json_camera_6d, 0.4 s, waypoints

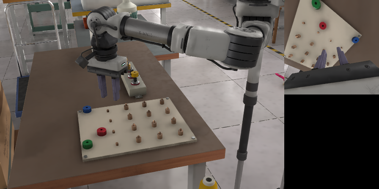R -96 0 965, 5 88 46, -87 -19 45, 34. Base. Camera 527, -4 -89 -46
{"arm": {"position": [-0.096, 0.000, 0.965], "rotation": [-0.491, 0.426, -0.760, -0.870, -0.191, 0.455], "gripper": 0.034}, "base": [0.000, 0.000, 0.000]}

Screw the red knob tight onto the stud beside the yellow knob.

{"arm": {"position": [-0.118, 0.047, 0.910], "rotation": [0.241, 0.438, -0.866, -0.969, 0.152, -0.193], "gripper": 0.034}, "base": [0.000, 0.000, 0.000]}
